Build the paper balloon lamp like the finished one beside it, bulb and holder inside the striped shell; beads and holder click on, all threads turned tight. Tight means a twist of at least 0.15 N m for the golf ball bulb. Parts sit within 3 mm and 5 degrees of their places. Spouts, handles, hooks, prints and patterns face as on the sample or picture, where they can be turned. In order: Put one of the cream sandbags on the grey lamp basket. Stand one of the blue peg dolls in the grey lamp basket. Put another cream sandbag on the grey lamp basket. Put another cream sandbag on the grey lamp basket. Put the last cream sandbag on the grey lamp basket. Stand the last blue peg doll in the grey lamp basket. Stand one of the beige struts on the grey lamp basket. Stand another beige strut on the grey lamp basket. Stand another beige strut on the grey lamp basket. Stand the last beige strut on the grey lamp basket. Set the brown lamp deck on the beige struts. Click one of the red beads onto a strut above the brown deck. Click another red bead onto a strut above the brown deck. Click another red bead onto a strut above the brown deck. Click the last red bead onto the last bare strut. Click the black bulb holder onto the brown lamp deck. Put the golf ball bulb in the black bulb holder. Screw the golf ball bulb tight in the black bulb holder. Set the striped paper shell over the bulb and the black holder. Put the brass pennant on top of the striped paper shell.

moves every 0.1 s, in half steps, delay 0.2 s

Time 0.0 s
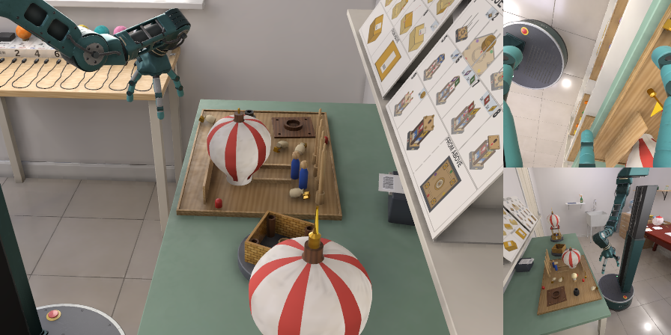C533 R435677611500600500596500473148t500416653i573542653m427542653e404619560

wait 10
B497500504
B491500515
B481499531
R494498504 B472499546
R489498505 B465498557
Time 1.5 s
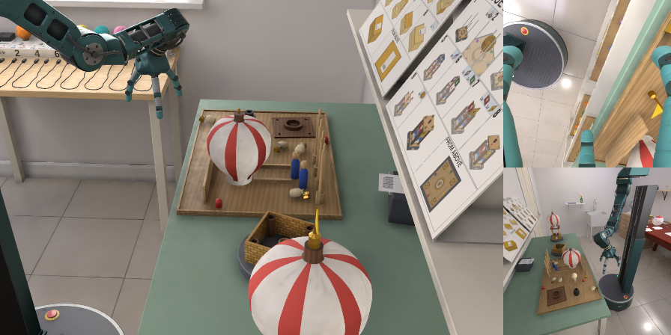C533 R431677613500600500597501476148t500416653i573542653m427542653e399619564

B460498565
R494498501 B457497570
B457497570
B459497568
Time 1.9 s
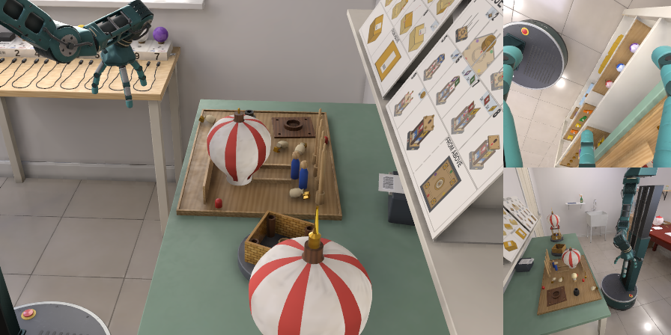C533 R402677629500600500600500491148t500416653i573542653m427542653e381619574

B462498561
B468498552
B475499540
R505500498 B484499526
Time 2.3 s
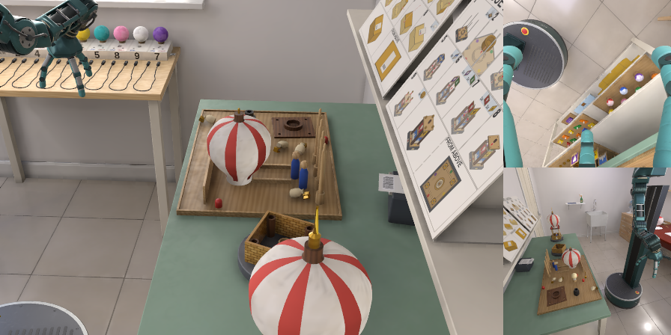C533 R357677643500600500599500514148t500416653i573542653m427542653e347619585

B493499511
R510502499 B504500505
B514500508
B525500516
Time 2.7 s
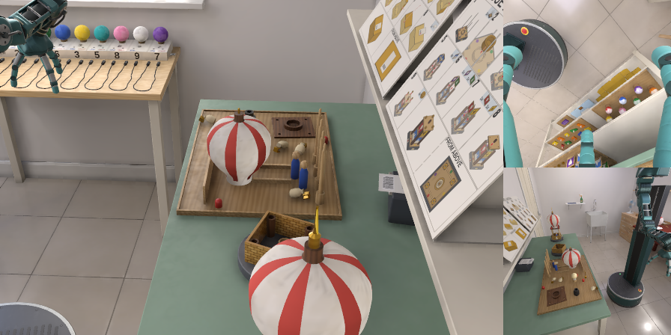C533 R343677645501600500598499520148t500416653i573542653m427542653e340619586

B535500523
B545501530
B552501535
R503502502 B558502537
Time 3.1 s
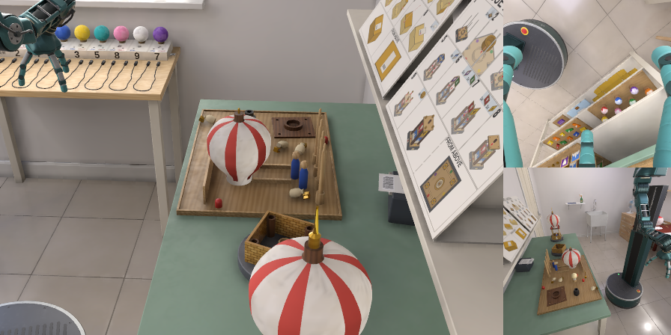C533 R349677648500600500597500524148t500416653i573542653m427542653e347619589

B563502540
B566503542
B567503541
B566503540
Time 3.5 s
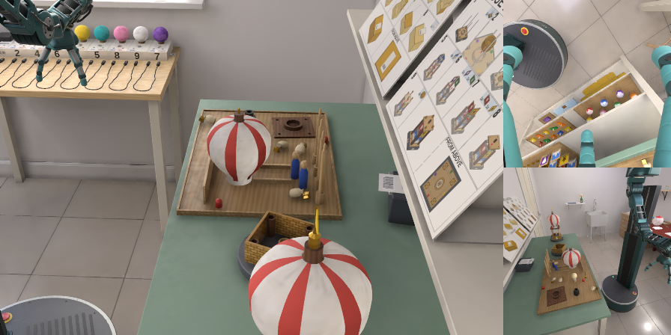C533 R361677660500600500593500536148t500416653i573542653m427542653e369619603

B564502538
B559502536
B554502533
B547502529
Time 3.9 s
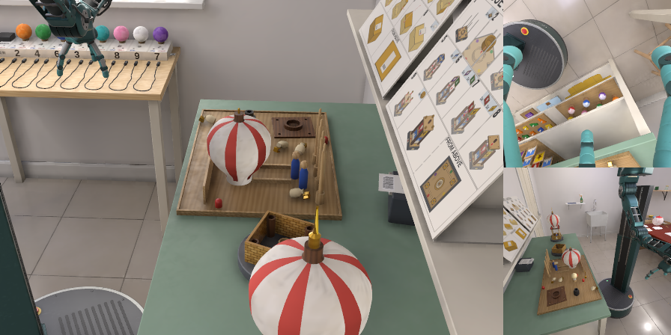C533 R373677674500600500589500547148t500416653i573542653m427542653e386619618

B538501522
B528501515
R497498497 B518501510
hold
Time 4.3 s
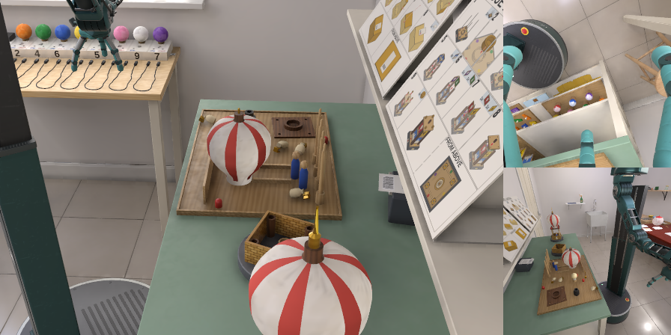C533 R379677684500600500584500554148t500416653i573542653m427542653e396619628

hold
hold
hold
hold
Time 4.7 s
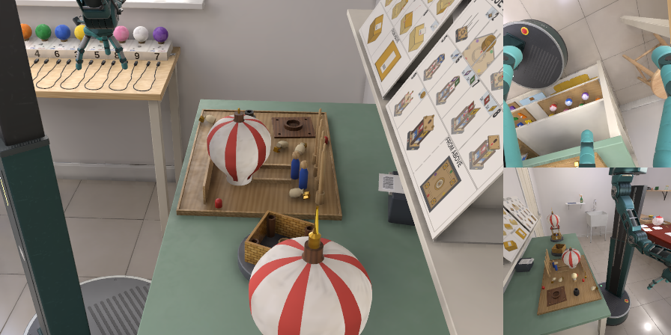C533 R380677686500600500584500555148t500416653i573542653m427542653e397619629

hold
hold
hold
hold
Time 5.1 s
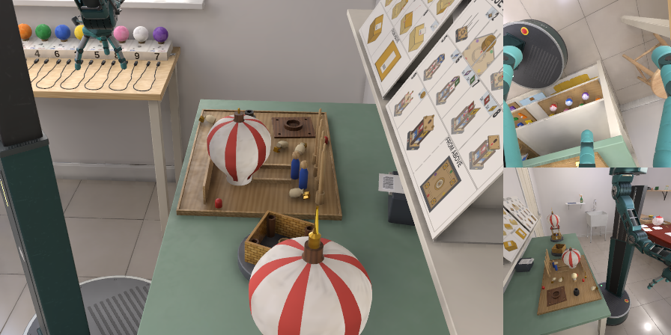C533 R380677686500600500584500555148t500416653i573542653m427542653e397619629

E498500
E482500
E453500
E419500
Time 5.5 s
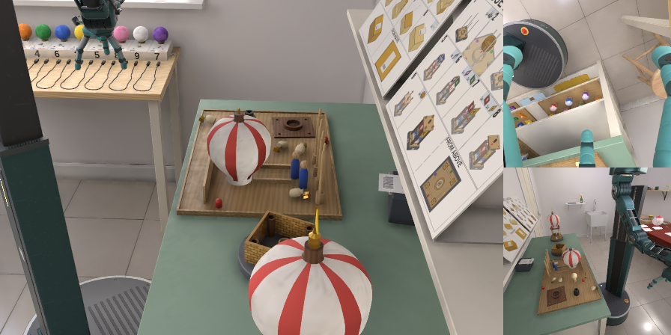C533 R379677685500600500584500555148t500416653i573542653m427542653e397619629

E390500
E375500
E376500
E393500
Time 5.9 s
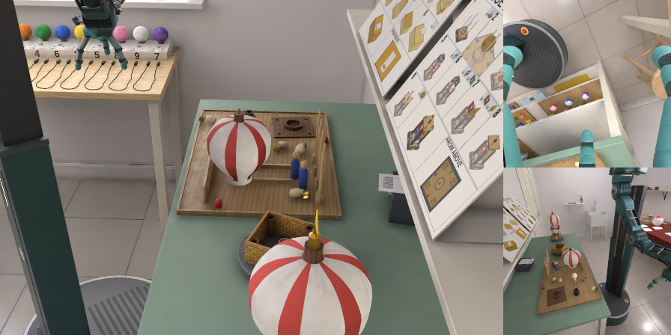C533 R380677686500600500584500555148t500416653i573542653m427542653e397619629

E424500
hold
hold
hold
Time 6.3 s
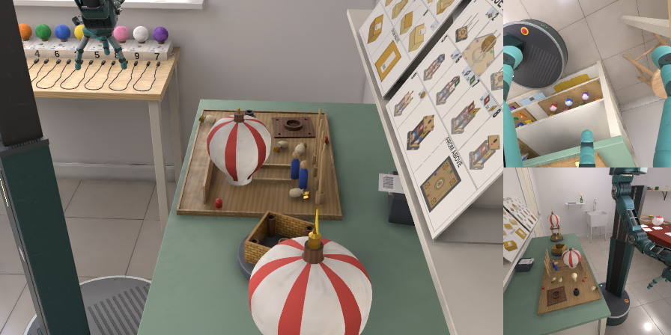C533 R380677685500600500584500555148t500416653i573542653m427542653e397619629

hold
hold
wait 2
R504500498508500501500t500505500i495497500m505497500
R509500493518500503500t500511500i491495500m509495500
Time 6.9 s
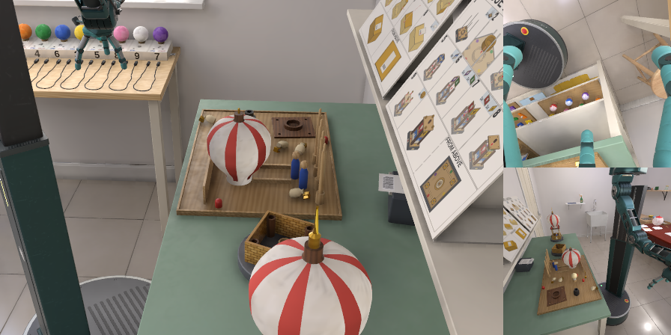C533 R380677685500600500584500555148t500416653i573542653m427542653e397619629

R523498482528504506500t500512500i490494500m510494500
R542496471534512506500t500509500i491495500m509495500
R565496456534522506500t500506500i491495500m509495500
R582494447530530506500t500505500i491495500m509495500
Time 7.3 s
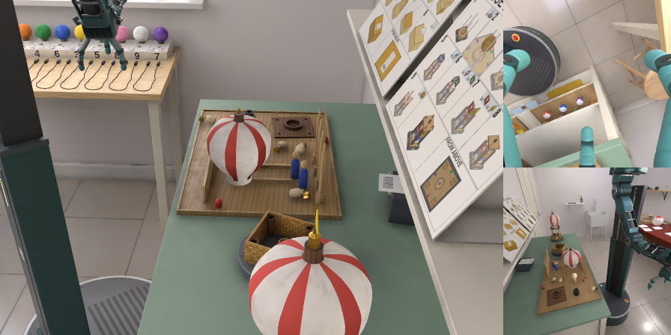C533 R383677684497599516585494552129t500427653i563536653m437536653e401629615

R590492444518536505500t500505500i491495500m509495500
R592490446506540506500t500506500i491495500m509495500
R592492448499546508500t500507500i490494500m510494500
R592494448495550508500t500508500i490494500m510494500
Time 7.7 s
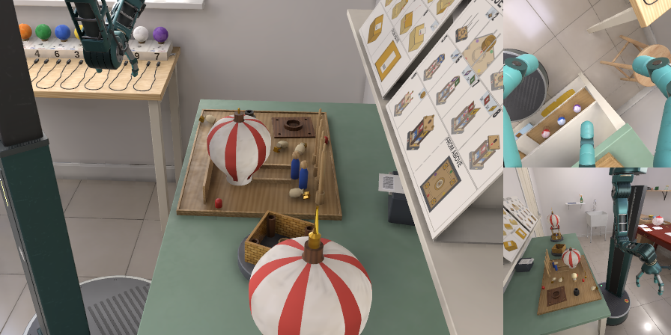C533 R401675673499594533595491529109t500434653i553531653m447531653e406638595

R592492446495554508500t500508500i490494500m510494500
R592490444495556508500t500509500i490494500m510494500
R592492444493558508500t500508500i490494500m510494500
R592492446491560507500t500508500i489494500m511494500
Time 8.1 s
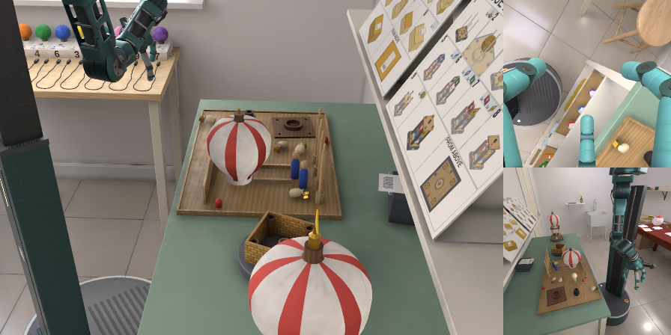C533 R421673661505595530600498491085t500443653i541524653m459524653e408640585

R592492448489562509500t500511500i489494500m511494500
R594492448485562511500t500512500i495497500m505497500
R594492450483564513500t500512500i495497500m505497500
R594492448483566513500t500513500
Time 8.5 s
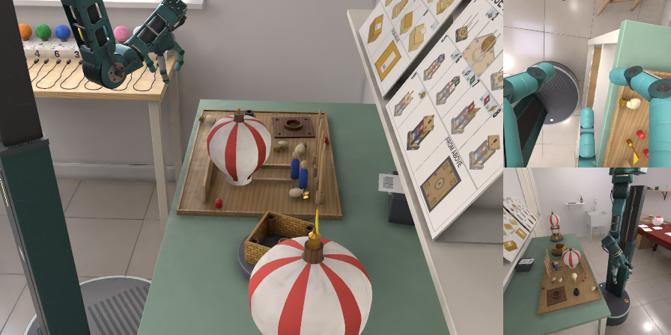C533 R441671648509597521585503448058t500455653i529517653m471517653e411640582

R594492446481566511500t500505498i492495497m508495497
R594490448481564511500t500518493i476486488m524486488
R594492448483564511500t500502499i498499499m502499499
R594492446483564509500t500513497i489493495m511493495
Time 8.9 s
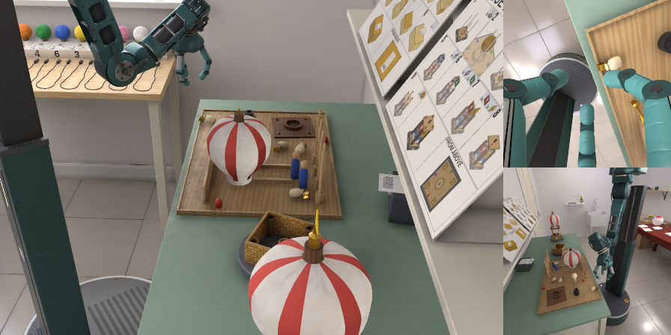C533 R462670636505600504550501414041t500468652i523513652m477513652e420638585

R594492446483562507500t500495504i513508506m487508506
R596492446485558507500
R594492446486556505500
R594490446486554501500
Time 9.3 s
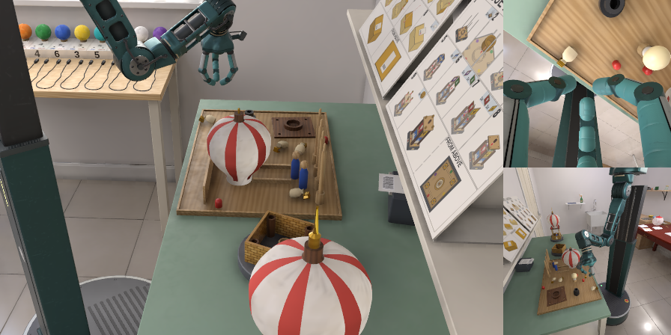C533 R482668624495600492505492400026t500476651i517510650m483510650e432634586

R594490446488550499500t500499500
R592492446490546497500
R590492448492542495500
R588492450492536493500
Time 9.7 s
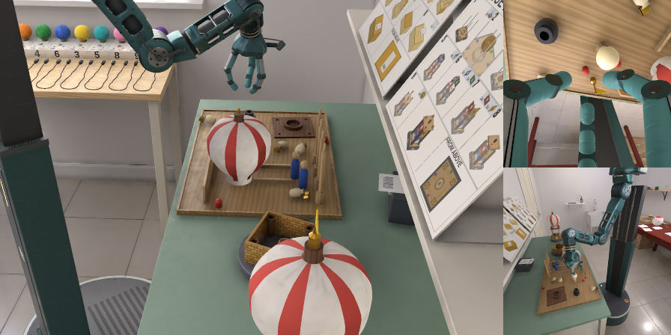C533 R502666612488598486466483407041t500471653i525515653m475515653e445627585

R579492455494528496500
R565494462496522496500
R546496473496512496500
R529498482498506498500
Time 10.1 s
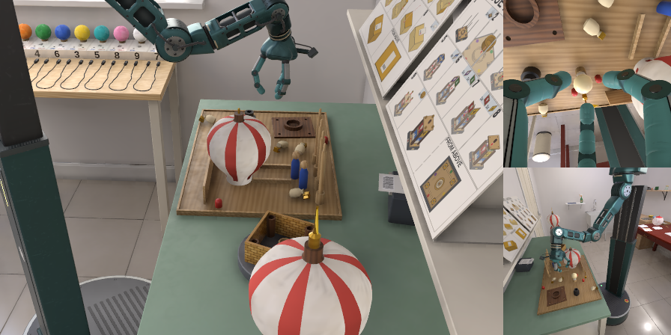C533 R520664601486598485444479420042t500471653i525515653m475515653e456619583

R517498491
hold
hold
hold
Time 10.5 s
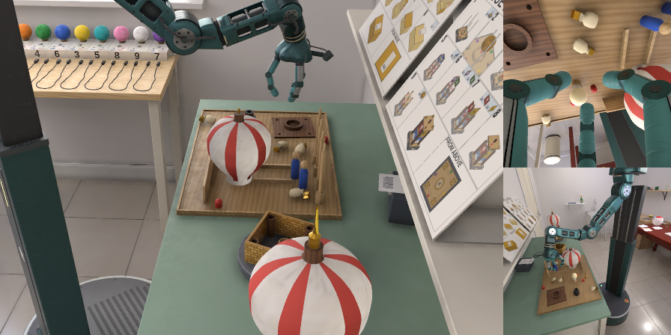C533 R526664598487598484440479423042t500471653i525515653m475515653e459616582

R500502500
R500514500e498516500
R500530500e498532500
R498542500e498542500
R500550500e498542500
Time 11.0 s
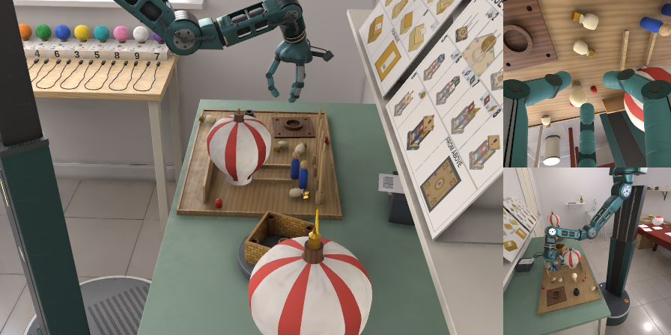C533 R526665598487598484440480423042t500471653i525515653m475515653e459617582

R500548500e498542500
R500544500e500542502
R500538500e500542502
R500540500e500542502
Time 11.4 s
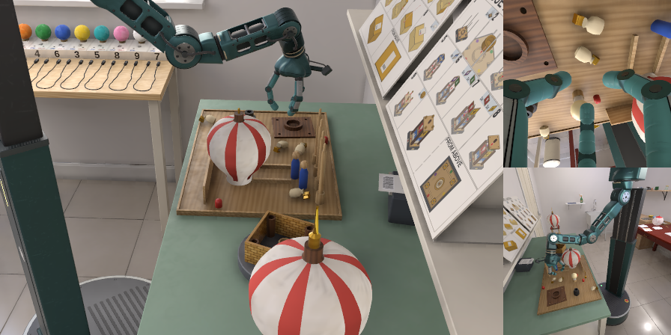C533 R526677598487598484440479423042t500471653i525515653m475515653e459629582

R500540502e500542502
R500542500e500542500
R500540500e500542500
R500532500e500540500
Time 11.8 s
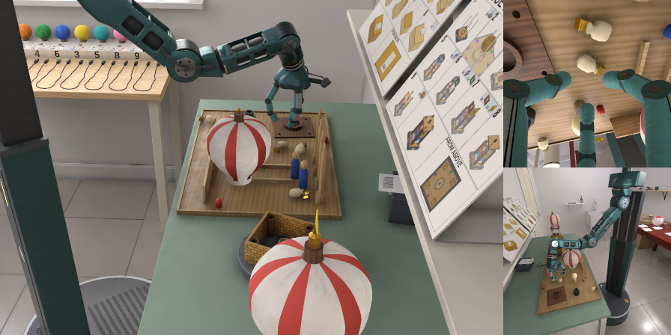C533 R526685598487598484440479423042t500471653i525515653m475515653e459636582

R500518500e502530502
hold
hold
hold
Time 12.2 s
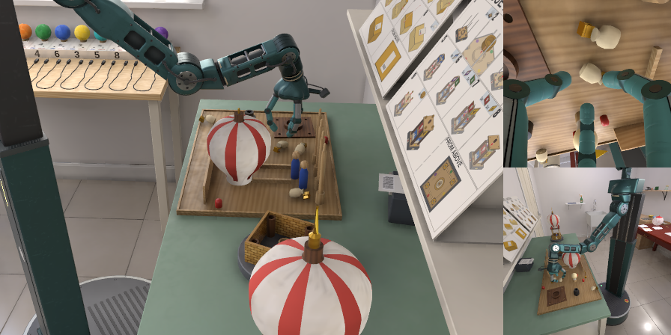C533 R526692598487598484440479423042t500471653i525515653m475515653e459644582

hold
hold
R498512496
R495526490500502500500t500501500i499499500m501499500
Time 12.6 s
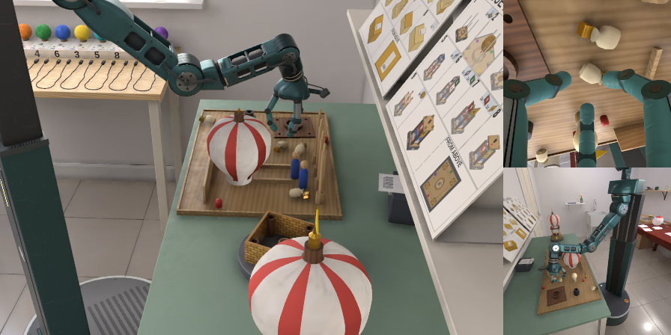C533 R526692598487598484440479423042t500471653i525515653m475515653e459644582

R493538487t500504499i495497498m505497498
R493542489500502498500t500501500i499500500m501500500
R494536494
R496524496
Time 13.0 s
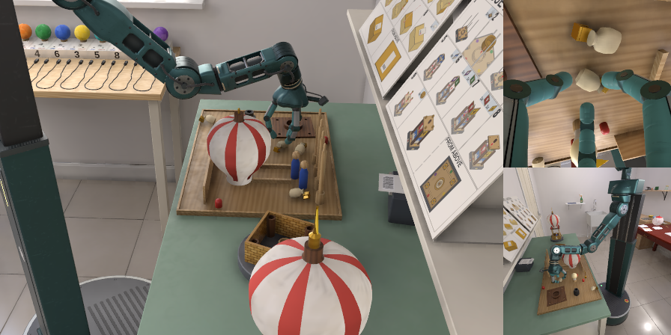C533 R525699596487598484439480424036t500473652i523513652m477513652e457647581

R498512498
hold
hold
Rt500502500i498499500m502499500
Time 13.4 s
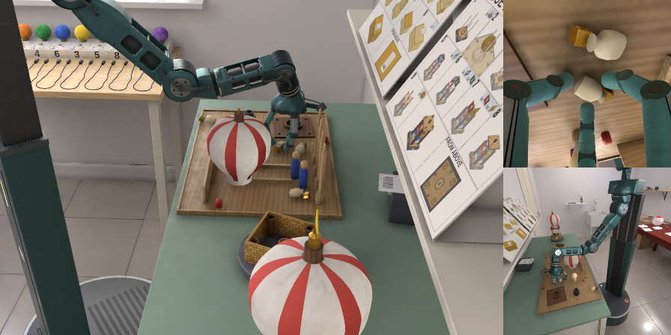C533 R525701595488598485439481424038t500473652i524514652m476514652e456647580

Rt500504500i496498500m504498500
hold
Rt500504501i496497500m504497500
Rt500503501i496497500m504497500
Rt500504501i496497500m504497500
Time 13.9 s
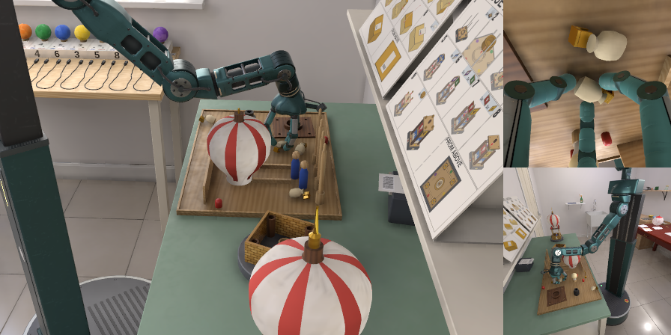C533 R525702595488598485439481424030t500477652i521512653m480512652e456648580

Rt500501500i498499499m502499499
Rt500505497i492496496m507496496
Rt500509495i487493493m513493493
Rt500510496i486492493m514492493
R500502500t500509496
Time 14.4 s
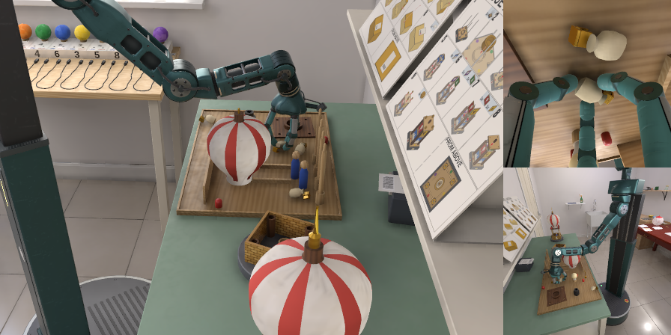C533 R525702595488598485438481424027t500479652i519511653m481511653e456648580

Rt500507497
Rt500506497
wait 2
R502482504
R506460506
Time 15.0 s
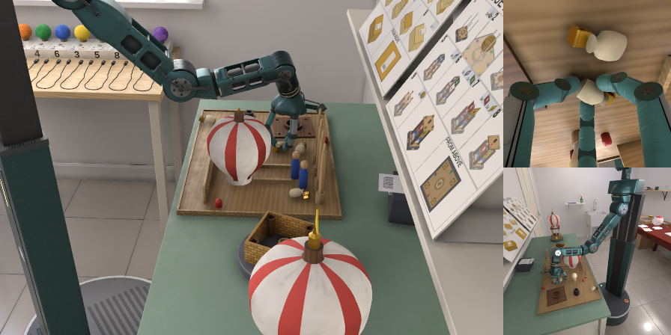C533 R525702595488598484439480424023t500482651i518511652m482510652e456647580

R509432511
R511412515
R513398519500496500500
R511396517498490496500i486493493m514493493
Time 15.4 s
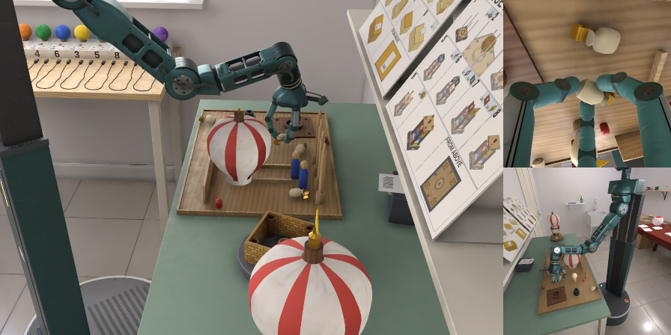C533 R526691597488598484439480424023t500482651i518511652m482510652e459644582

R502404496499478490500
R490420469497468484500i486493493m514493493
R478448434493458478500i486493493m514494493
R472474408490452471500i486493493m514494493
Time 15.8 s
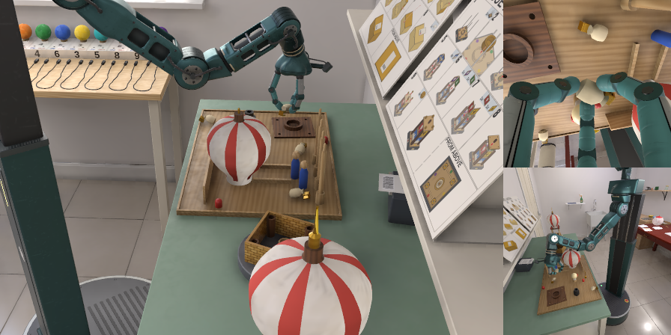C533 R528670598496598483447483417023t500482651i518511652m482510652e462641582

R475488396486450465500i485494493m514494493
R481488394483450459500i485494493m514494494
R487488395475454458500i485494493m514494494
R489486395467460458500t500506498i485494493m514494494
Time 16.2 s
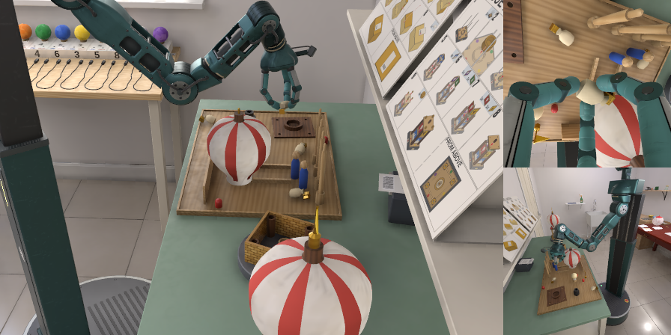C533 R523664578527594478476485404023t500482651i518511652m482510652e452651571

R487482395461464461500i485494493m514494493
R485480395456468467500i485494493m515494493
R483480395454474473500i485494493m515494493
R477482394451476479500i485494493m515494493
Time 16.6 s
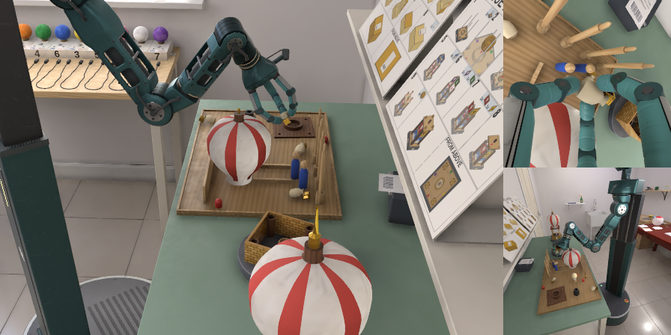C533 R522660558558577472495468405023t500482651i518511652m482510652e442658565

R471486398449478485500i485494493m515495493
R463490399449480491500i485494493m515495493
R454498403448480498500i485494493m515495493
R448508406450480505500i485494493m515495493
